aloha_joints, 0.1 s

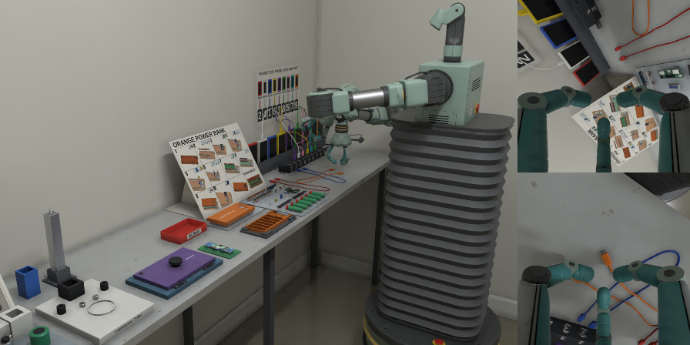R joints 54 22 -65 94 100 -124 17, 488 -92 48, 1 1 -100, 4 100 1, 26, tips 0 -22 132, 18 11 132, -17 10 131. L joints 82 41 -90 133 71 -111 127, 530 156 239, 73 0 -68, -68 0 -73, 36, tips 0 26 133, 22 -13 133, -23 -13 133. Torso joints 385. Base. Camera -401 1960 679, 52 -80 -29, -84 -54 0
[1.425, 0.719, -1.574, 2.318, 1.234, -1.943, 2.222, 0.25, 0.000, 0.026, 0.133, 0.022, -0.013, 0.133, -0.023, -0.013, 0.133, 0.938, 0.378, -1.137, 1.643, 1.741, -2.165, 0.302, 0.18, 0.000, -0.022, 0.132, 0.018, 0.011, 0.132, -0.017, 0.010, 0.131, 0.385, 0.000, 0.000, 0.000]

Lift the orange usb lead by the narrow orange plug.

[1.424, 0.718, -1.574, 2.317, 1.233, -1.942, 2.222, 0.25, 0.000, 0.026, 0.133, 0.023, -0.013, 0.132, -0.023, -0.013, 0.133, 0.938, 0.375, -1.141, 1.647, 1.748, -2.173, 0.312, 0.16, 0.000, -0.019, 0.131, 0.015, 0.009, 0.131, -0.014, 0.009, 0.130, 0.385, 0.000, 0.000, 0.000]
